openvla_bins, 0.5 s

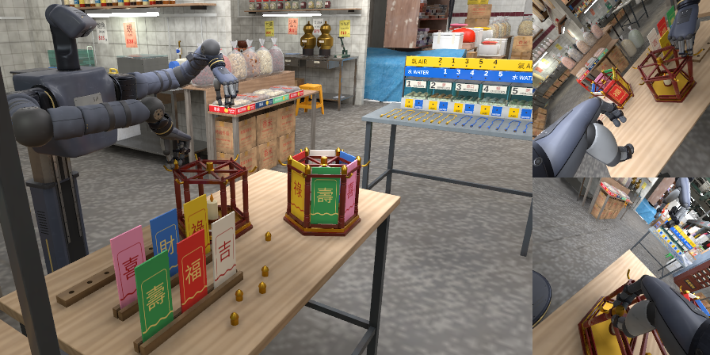R -289 -46 1390, 4 93 36, 37 -35 86, 12, tips 15 32 124, 24 58 126, 6 59 125, -10 43 56, -22 42 51. L -159 -281 1662, 1 94 34, -61 -26 75, 40, tips 15 -19 124, 23 -75 126, 7 -74 125, -10 -41 66, -22 -39 60. Base. Camera 652, -1 -94 -34

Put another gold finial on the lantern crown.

128 126 127 128 128 128 104 128 118 128 128 141 128 128 140 128 128 127 131 128 127 130 128 128 128 128 128 128 107 128 128 128 128 128 128 128 128 128 128 128 128 128 128 128 128 128 128
